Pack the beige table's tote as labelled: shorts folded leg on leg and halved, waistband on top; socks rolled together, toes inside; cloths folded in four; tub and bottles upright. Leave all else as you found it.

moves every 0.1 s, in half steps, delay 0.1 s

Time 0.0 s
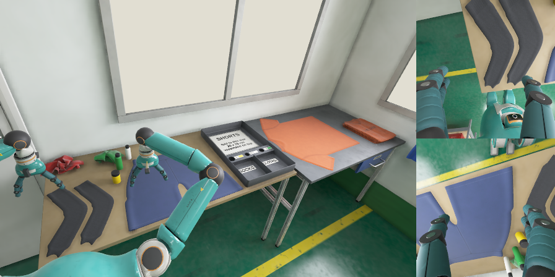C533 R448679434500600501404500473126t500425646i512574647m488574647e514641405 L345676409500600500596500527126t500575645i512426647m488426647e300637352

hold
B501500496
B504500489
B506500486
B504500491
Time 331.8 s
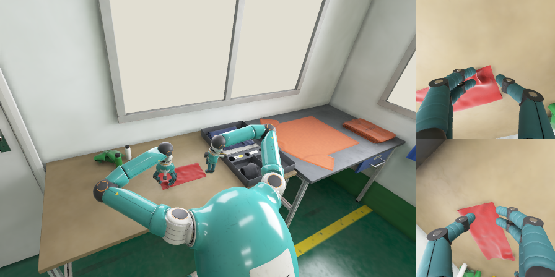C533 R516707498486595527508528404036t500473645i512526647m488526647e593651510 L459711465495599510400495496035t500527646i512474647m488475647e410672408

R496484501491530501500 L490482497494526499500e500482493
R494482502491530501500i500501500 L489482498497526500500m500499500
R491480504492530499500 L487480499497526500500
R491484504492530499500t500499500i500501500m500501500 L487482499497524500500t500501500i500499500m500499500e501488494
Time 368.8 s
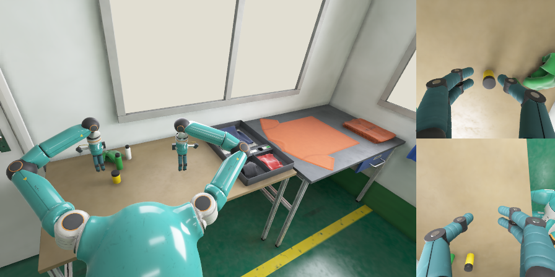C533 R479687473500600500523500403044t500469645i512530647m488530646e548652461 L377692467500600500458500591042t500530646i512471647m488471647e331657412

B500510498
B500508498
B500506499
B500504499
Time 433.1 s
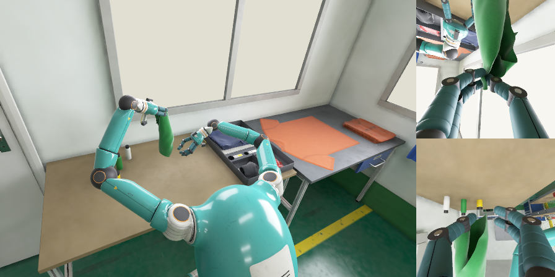C533 R475691506426557464544500410030t500476645i512523647m488523646e590675518 L453626501545547576414500551000t500505646i512492646m488493647e413652406

R466504488497496500500t500503500i500497500m500498500
R465504486498496501500t500500501i500500501m500499501
R465504486t500503499i500497499m500498499
R467504485t500500501i500499500m500500501e473492497
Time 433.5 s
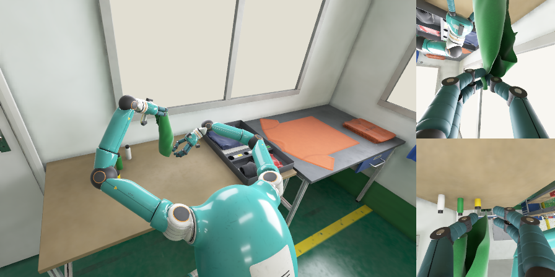C533 R466692503427557461546499411025t500478645i512521646m488521646e581677518 L453626501545547576414500551000t500505646i512492646m488493647e413652406

R468504484i500500499m500499500
R469502485t500499500i500501500
R477500489
R485500493
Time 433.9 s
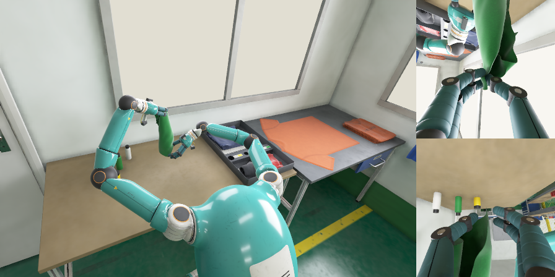C533 R461692500427557462546499411026t500478645i512521646m488521647e576676518 L453626501545547576414500551000t500505646i512492646m488493647e413652406

L500500500
hold
hold
hold
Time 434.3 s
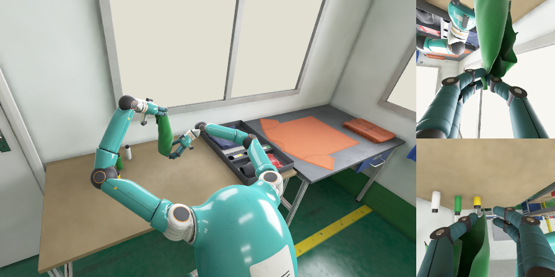C533 R460692500427557462546500411026t500478645i512521646m488521647e575676518 L453626501545547576414500551000t500505646i512492646m488493647e413652406

hold
hold
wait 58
Rt500503500i500497500m500497500
Rt500504499m500496499
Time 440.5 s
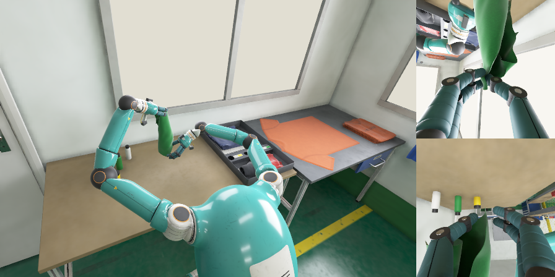C533 R460692500427557462546500411024t500479645i512520646m488520647e575676518 L453626501545547576414500551000t500505646i512492646m488493647e413652406

R500500500502500499500t500502500i500498500m500497500
Rt500504500i500496500m500495500
R499498498t500503501
Ri500496500m500495500
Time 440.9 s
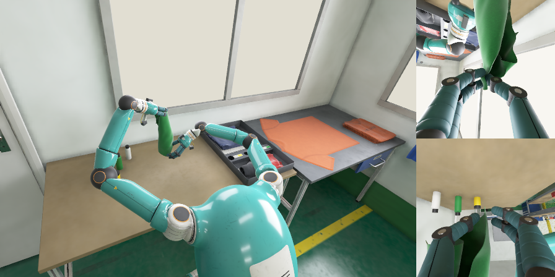C533 R460692500428558462546500411017t500482645i512517646m488516647e575675518 L453626501545547576414500551000t500505646i512492646m488493647e413652406

Rt500504500i500496500m500495500
R500500500500502500500t500505500i500496500m500495500
Rt500505500i500496500m500495500
Rt500504500i500496500m500495500
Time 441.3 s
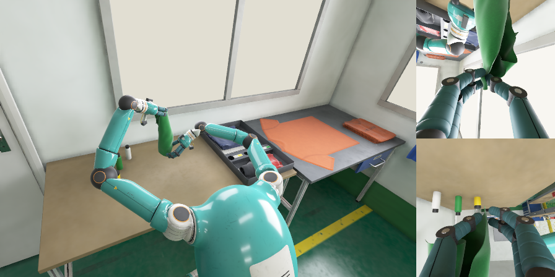C533 R460692500427558463546500411007t500487645i512512646m488510647e575675518 L453626501545547576414500551000t500505646i512492646m488493647e413652406

Rt500505500i500496500m500495500
Rt500505500i500496500m500495500
Rt500505500i500496500m500495500
Rt500505500i500496500m500495500
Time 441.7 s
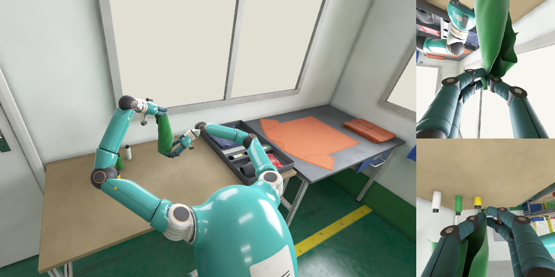C533 R460692500427558463546500411000t500493646i512508646m488505647e575675518 L453626501545547576414500551000t500505646i512492646m488493647e413652406

Rt500505500i500496500m500495500
Rt500506499i500496500
Rt500502499i500495500
Ri500494500
Rt500508497i500495498m500492497
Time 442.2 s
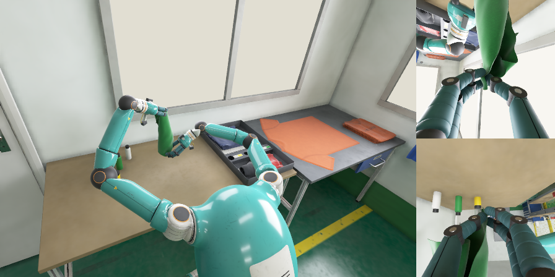C533 R460692500427558463546500411000t500493647i512506648m488504648e575675518 L453626501545547576414500551000t500505646i512492646m488493647e413652406

Rt500518491i500489494m500486493
Rt500526485i500483490m500480489
Rt500527483i500481489m500478487
Rt500525485i500482490m500478488
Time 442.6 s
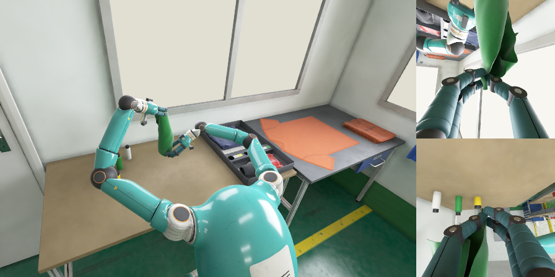C533 R460692500427558463546500411000t500496645i512504647m488504648e575675518 L453626501545547576414500551000t500505646i512492646m488493647e413652406

hold
hold
hold
hold
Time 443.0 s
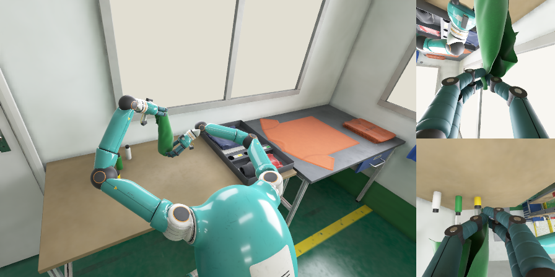C533 R460692500427558463546500411000t500497645i512504646m488502647e575675518 L453626501545547576414500551000t500505646i512492646m488493647e413652406

hold
hold
hold
hold
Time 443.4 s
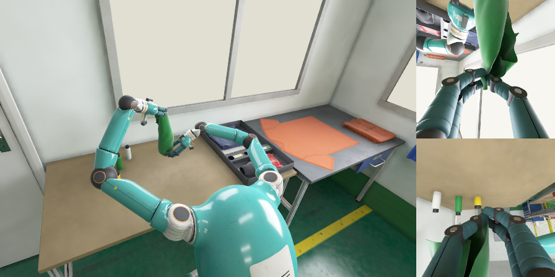C533 R460692500427558463546500411000t500497645i512504646m488502647e575675518 L453626501545547576414500551000t500505646i512492646m488493647e413652406

R506492505506502501500 L496504498
R513484511512504499500 L492510496500502500500
R519472513518506497500 L490514493
R525466517524506495500 L487518489498504501500
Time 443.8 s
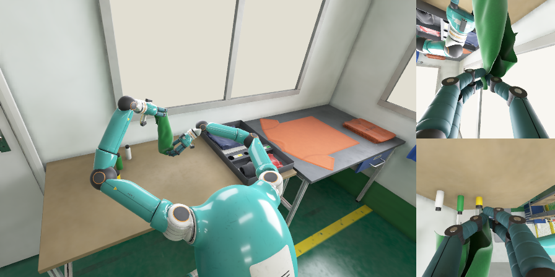C533 R462690501427560468544505410000t500497645i512504646m488502647e577671518 L452628500546547575414500552000t500505646i512492646m488493647e412654405

R526462518525508497500 L487520489
R525460517525510497500 L487522489498504501500
R523462518526508496500e519450491 L487522489
R520460517526508496500 L489524491498504501500
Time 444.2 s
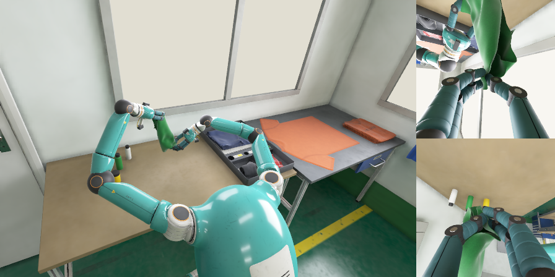C533 R467681506427567485538521410000t500498645i512504646m488502648e582661516 L449632498547548574416500554000t500505646i512492646m488493647e411656402

R519460516525508497500 L489522491498504501500
R516462515524508495500 L489524491498504501500
R514460512525510494500 L491524491
R510460510525510494500 L491524491498504501500
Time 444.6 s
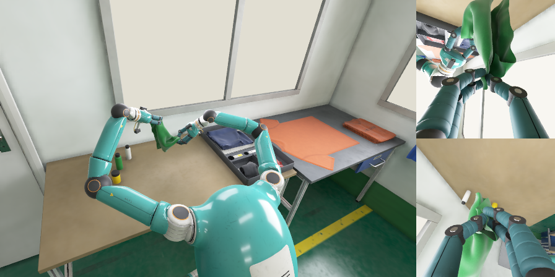C533 R471672510429570502534537413000t500498645i512504646m488503648e584652514 L447638496549549572417500556000t500505646i512492646m488493647e409659398

R508460511524510492500 L491524491
R508458511524510492500 L492524493498504501500
R508458511524510492500e490458480 L494526492
R507460512523510491500e489458478 L495524494500504500500
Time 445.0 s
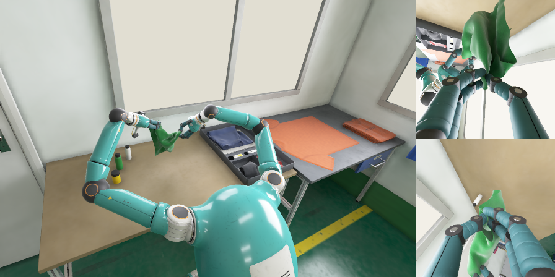C533 R474663513434572521530551419000t500498644i512504646m488503648e582643510 L445643494550550570419500558000t500505646i512492646m488493647e408662396

R505458511523510491500 L495524494498504501500
R505458511523510491500 L495526494498504501500
R505458511523510491500 L497528492498504501500
R504458509524510492500 L497526492498504501500
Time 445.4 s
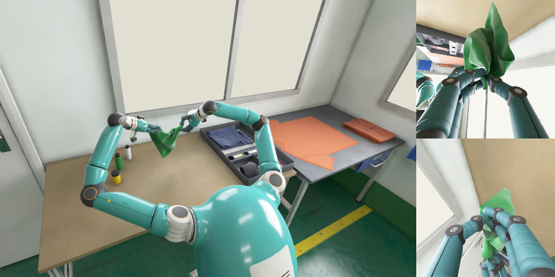C533 R475654516441571538528562427000t500498644i512504646m488503648e578636506 L444649493552551568420500561000t500505646i512492646m488493647e407664393

R503458510526510491500 L495526494
R501458509525510489500 L498526494500504500500
R500456510523510491500e471484484 L498526494498504501500
R499456508524510492500e467494489 L496526495498504501500
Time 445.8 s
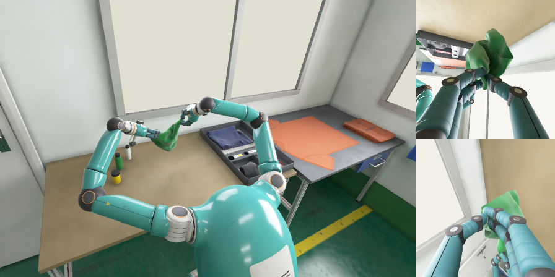C533 R476642518451566557527574438000t500499644i512503646m488503648e573630501 L444655491554552566422500563000t500505646i512492646m488493647e406666390

R497458510524510492500e465494486 L499526496498504501500
R496460508521510492500 L501526494
R496468505518508494500 L501518494500502500500
R500480503512504496500 L500510497500502500500
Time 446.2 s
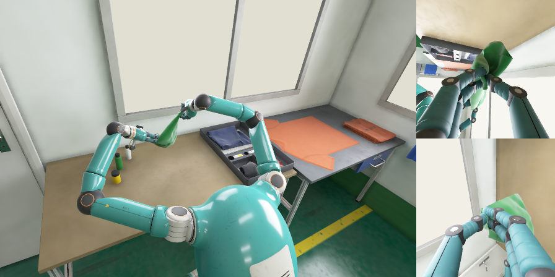C533 R476635520458559569528580448000t500499644i512503646m488503648e567628498 L443660490554553565423500564000t500505646i512492646m488493647e405668388

R500492503506502498500 L500506500
hold
hold
hold
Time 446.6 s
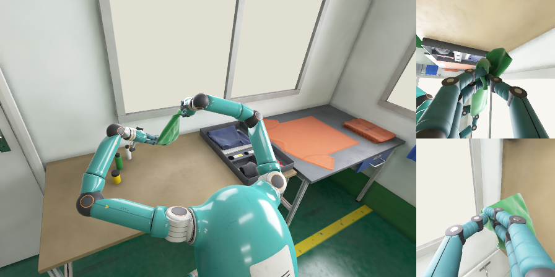C533 R476633521460557572528582451000t500499644i512503646m488503648e566627497 L443661490555553565424500565000t500505646i512492646m488493647e405668388

hold
hold
hold
hold
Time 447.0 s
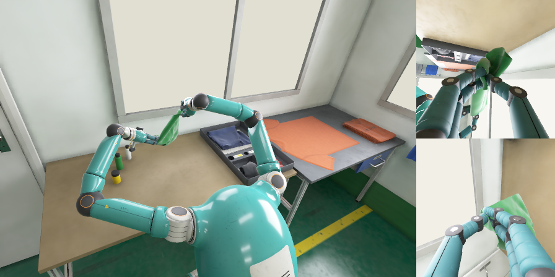C533 R476633521460557572528582451000t500499644i512503646m488503648e566627497 L443661490555553565424500565000t500505646i512492646m488493647e405668388

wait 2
Lt500477486i500516492m500519490
Lt500486492i500510495m500512494
Lt500500498i500501499m500501498
Lt500507500i500497501m500496500
Lt500507500m500496500
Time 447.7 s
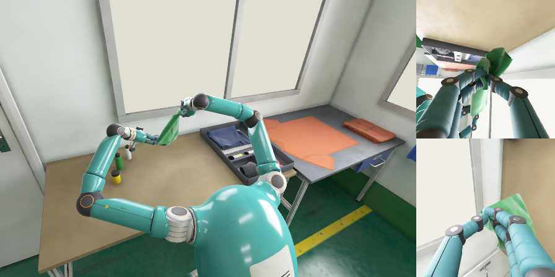C533 R476633521460557572528582451000t500499644i512503646m488503648e566627497 L443661490555553565424500565000t500507645i512492646m488492646e405668388

Lt500507500i500497501m500496500
Lt500503500m500498500
hold
Lt500502500i500497500m500497500
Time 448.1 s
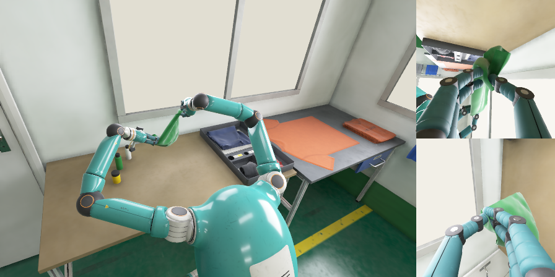C533 R476633521460557572528582451000t500499644i512503646m488503648e566627497 L443661490555553565424500565007t500513645i512489647m488489646e405668388

hold
Lm500498500
hold
Lt500503500i500497500m500497500
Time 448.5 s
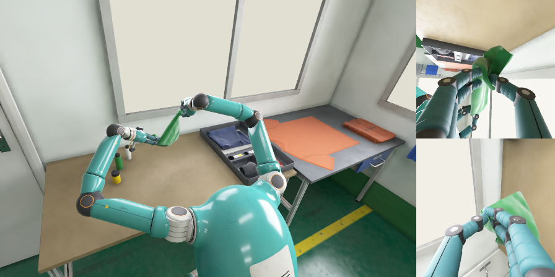C533 R476633521460557572528582451000t500499644i512503646m488503648e566627497 L443661490555553565424500565011t500515645i512486647m488487646e405668388

hold
Lt500502500
hold
Lt500503500i500497500m500497500
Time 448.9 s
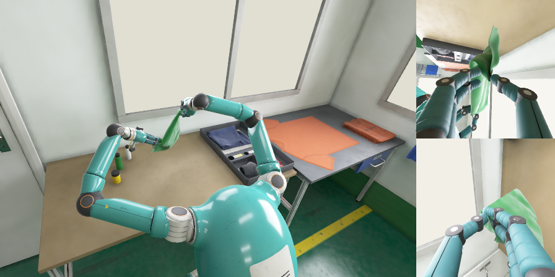C533 R476633521460557572528582451000t500499644i512503646m488503648e566627497 L443661490555553565424500565016t500517645i512484647m488484646e405668388

Lm500497500
hold
hold
L499502498t500503500i500497500m500497500
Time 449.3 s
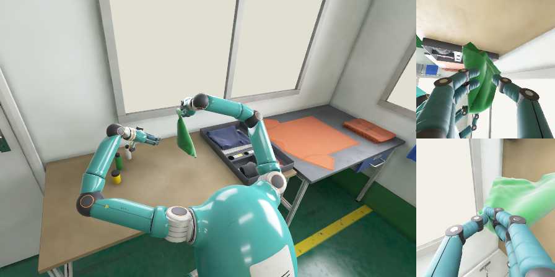C533 R476633521460557572528582451000t500499644i512503646m488503648e566627497 L443661490555553565424500565022t500520645i512481647m488481647e405668388

L499506496
L499512491t500505500i500495500m500495500
L497514490
L499514491
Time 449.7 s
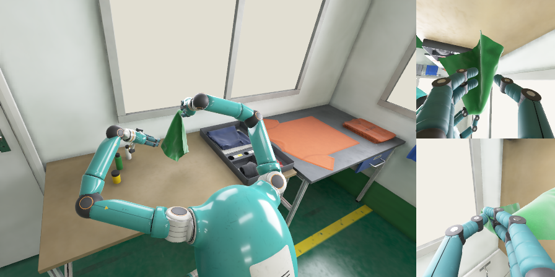C533 R476633521460557572528582451000t500499644i512503646m488503648e566627497 L443664488555553565424500565031t500525645i512477647m488477647e405669385

L502518496t500501500
L504526499498500501500
L506536501497498502500
L507542500497498502500
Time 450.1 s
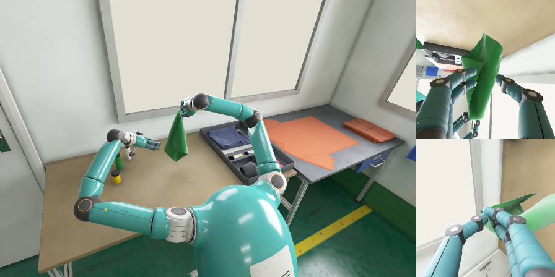C533 R476633521460557572528582451000t500499644i512503646m488503648e566627497 L444671488554555564423500564032t500525646i512476647m488476647e405670383

L507544500497498502500
L507544500
L507546500497498502500
L507540500e500500490
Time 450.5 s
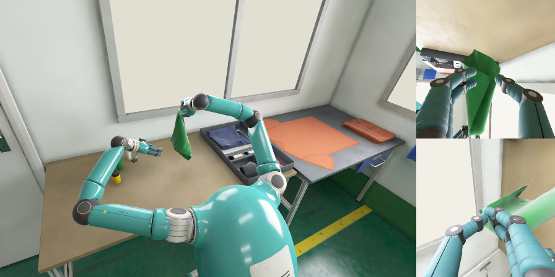C533 R476633521460557572528582451000t500499644i512503646m488503648e566627497 L445680488552556564422500563032t500525646i512476647m488476647e405672381

L506528501498498501500
L503516500
hold
hold
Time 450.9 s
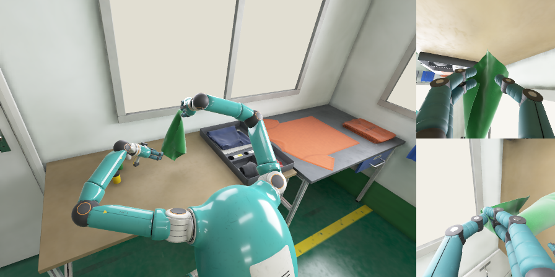C533 R476633521460557572528582451000t500499644i512503646m488503648e566627497 L446684488551557564422500562032t500525646i512476647m488476647e405672380

hold
hold
hold
hold
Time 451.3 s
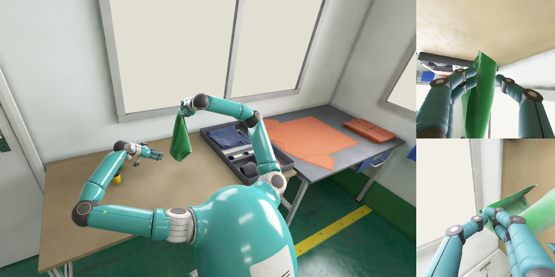C533 R476633521460557572528582451000t500499644i512503646m488503648e566627497 L446684488551557564422500562032t500525646i512476647m488476647e405672380

hold
hold
hold
hold
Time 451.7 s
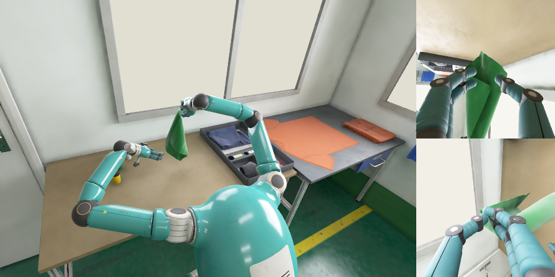C533 R476633521460557572528582451000t500499644i512503646m488503648e566627497 L446684488551557564422500562032t500525646i512476647m488476647e405672380

hold
hold
hold
hold
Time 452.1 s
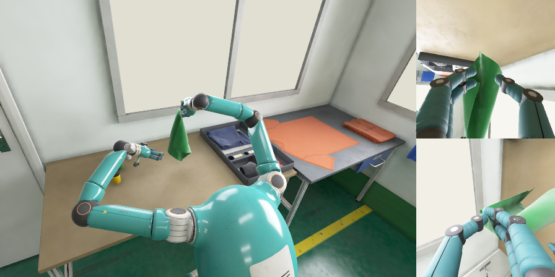C533 R476633521460557572528582451000t500499644i512503646m488503648e566627497 L446684488551557564422500562032t500525646i512476647m488476647e405672380

hold
hold
hold
hold
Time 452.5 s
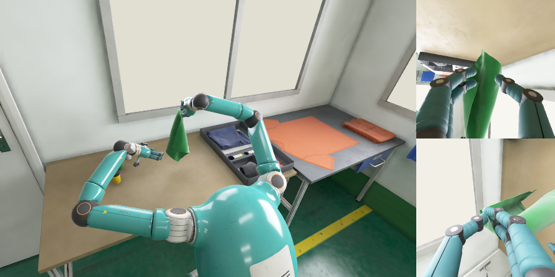C533 R476633521460557572528582451000t500499644i512503646m488503648e566627497 L446684488551557564422500562032t500525646i512476647m488476647e405672380

hold
hold
hold
hold
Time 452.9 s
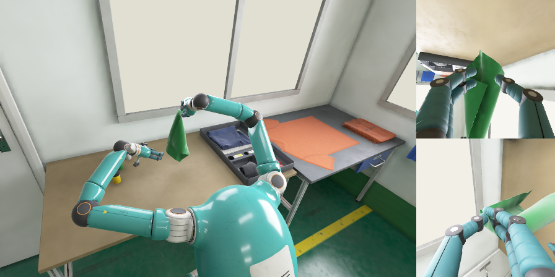C533 R476633521460557572528582451000t500499644i512503646m488503648e566627497 L446684488551557564422500562032t500525646i512476647m488476647e405672380

hold
hold
hold
hold
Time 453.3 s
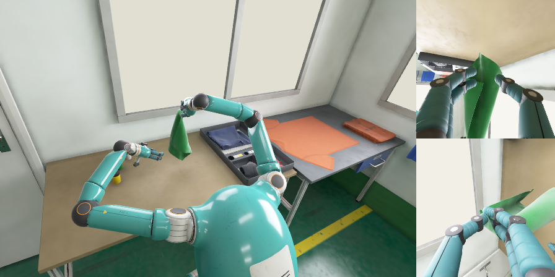C533 R476633521460557572528582451000t500499644i512503646m488503648e566627497 L446684488551557564422500562032t500525646i512476647m488476647e405672380

hold
hold
hold
hold
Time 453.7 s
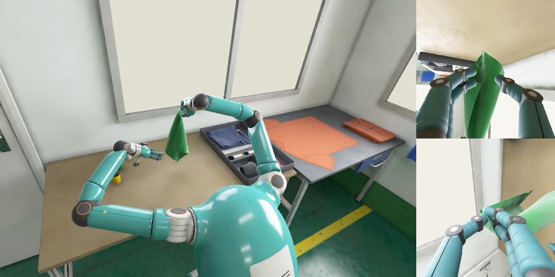C533 R476633521460557572528582451000t500499644i512503646m488503648e566627497 L446684488551557564422500562032t500525646i512476647m488476647e405672380

hold
hold
hold
hold
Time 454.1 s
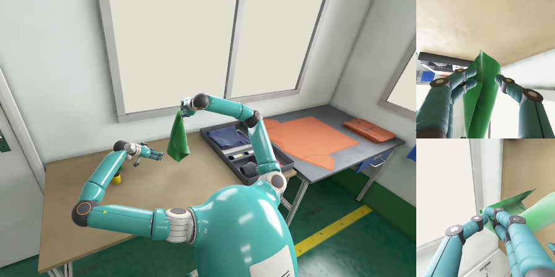C533 R476633521460557572528582451000t500499644i512503646m488503648e566627497 L446684488551557564422500562032t500525646i512476647m488476647e405672380

hold
hold
hold
hold
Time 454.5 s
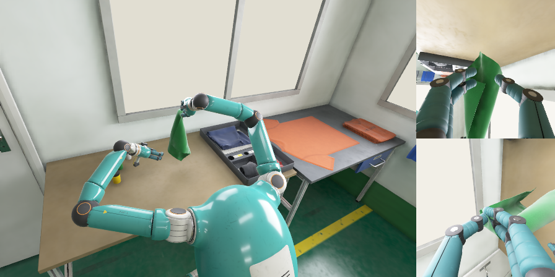C533 R476633521460557572528582451000t500499644i512503646m488503648e566627497 L446684488551557564422500562032t500525646i512476647m488476647e405672380

hold
hold
hold
hold
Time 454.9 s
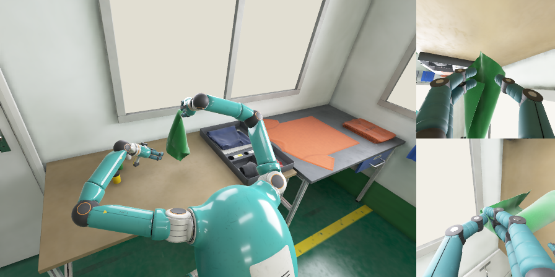C533 R476633521460557572528582451000t500499644i512503646m488503648e566627497 L446684488551557564422500562032t500525646i512476647m488476647e405672380

hold
hold
hold
hold
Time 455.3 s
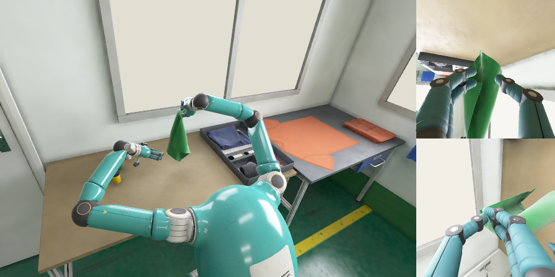C533 R476633521460557572528582451000t500499644i512503646m488503648e566627497 L446684488551557564422500562032t500525646i512476647m488476647e405672380

hold
hold
hold
hold
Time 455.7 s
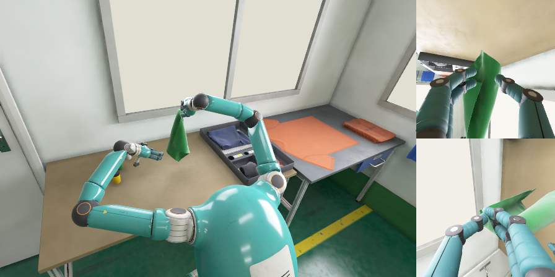C533 R476633521460557572528582451000t500499644i512503646m488503648e566627497 L446684488551557564422500562032t500525646i512476647m488476647e405672380

hold
hold
hold
hold
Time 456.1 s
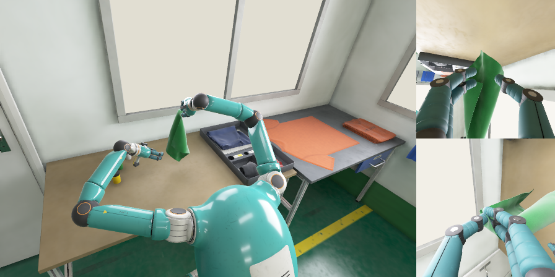C533 R476633521460557572528582451000t500499644i512503646m488503648e566627497 L446684488551557564422500562032t500525646i512476647m488476647e405672380

hold
hold
hold
hold
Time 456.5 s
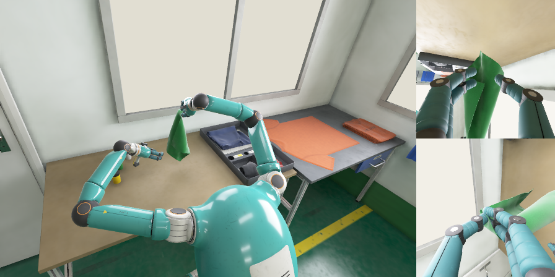C533 R476633521460557572528582451000t500499644i512503646m488503648e566627497 L446684488551557564422500562032t500525646i512476647m488476647e405672380

hold
hold
hold
hold
